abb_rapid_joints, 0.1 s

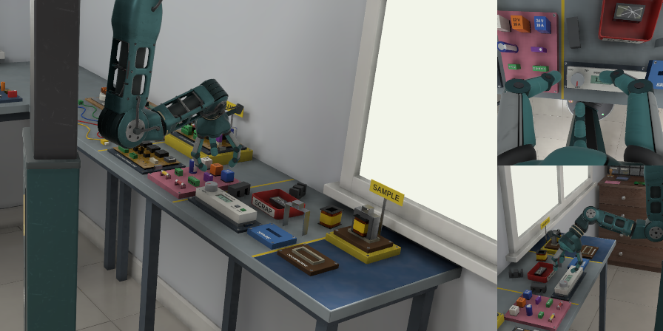R joints -28 -14 120 37 -68 118, 326 206 934, 23 17 -96, -10 -98 -20, 69, tips 0 -43 152, 37 21 152, -37 21 152. Torso joints 810. Base. Camera -228 -1640 1622, 31 89 -34, 95 -30 10
MoveAbsJ [-27.9,-14.3,119.8,37.0,-67.6,118.2], vmax, fine, tool0;
g_MoveTo 68.8;
Set_thumb [0.0,-42.9,152.2];
Set_index [37.1,21.4,151.9];
Set_middle [-36.7,21.2,152.2];
Set_torso [810.1];
Set_base [0.0,0.0,0.0];

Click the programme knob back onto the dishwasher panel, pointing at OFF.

MoveAbsJ [-22.4,-18.7,123.7,44.1,-64.4,108.3], vmax, fine, tool0;
g_MoveTo 69.5;
Set_thumb [0.0,-43.7,151.8];
Set_index [37.3,21.9,151.9];
Set_middle [-37.4,20.9,152.3];
